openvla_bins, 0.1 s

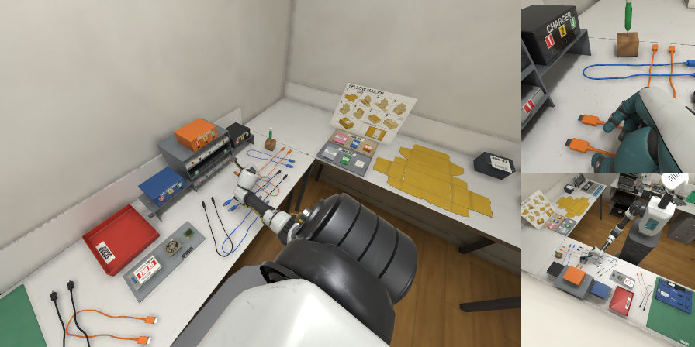R -97 -6 940, -50 23 83, 61 -59 53, 17, tips 15 25 124, 15 69 125, 6 44 74, -10 40 66, -22 39 60. Base. Head -50 48. Camera 748, 0 -67 -75

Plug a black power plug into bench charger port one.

124 128 135 128 127 127 44 128 128 128 128 128 128 128 128 128 128 128 128 128 128 128 128 128 128 128 128
